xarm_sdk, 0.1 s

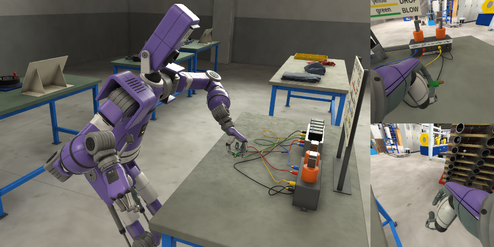R 314 -497 178, 43 26 -87, 51 -86 0, 10, tips 18 29 106, 18 65 108, 6 43 74, -10 40 66. L 438 154 76, 3 -46 -89, -99 -13 3, 3, tips 17 -34 106, 18 -58 108, 7 -45 63, -10 -43 56. Base. Camera 738 -1187 739, -36 86 -35, 92 39 3
right.set_servo_cartesian([313.6, -497.3, 177.8, -179.9, -30.0, 30.6])
right.set_gripper_position(90)
right.move_thumb(17.6, 29.1, 106.4)
right.move_index(17.6, 65.3, 108.1)
right.move_middle(6.2, 43.4, 73.9)
right.move_ring(-9.8, 39.9, 65.9)
left.set_servo_cartesian([438.5, 154.1, 75.9, 178.1, -27.1, -81.7])
left.set_gripper_position(29)
left.move_thumb(16.9, -33.6, 105.9)
left.move_index(18.5, -58.5, 107.8)
left.move_middle(6.6, -45.3, 62.9)
left.move_ring(-10.0, -42.8, 55.7)
base.move(0.0, 0.0, 0.0)

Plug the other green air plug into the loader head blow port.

right.set_servo_cartesian([313.5, -497.3, 177.6, -179.8, -30.1, 30.6])
right.move_thumb(17.8, 28.7, 106.5)
right.move_index(17.6, 65.1, 108.0)
right.move_middle(6.2, 43.5, 74.1)
right.move_ring(-9.8, 40.4, 65.4)
left.set_servo_cartesian([462.5, 148.8, 78.8, 177.9, -27.0, -72.4])
left.set_gripper_position(0)
left.move_thumb(18.5, -47.2, 98.4)
left.move_index(21.5, -44.0, 99.3)
left.move_middle(6.7, -44.6, 62.7)
left.move_ring(-10.0, -42.8, 55.6)
base.move(0.0, 0.1, 0.0)
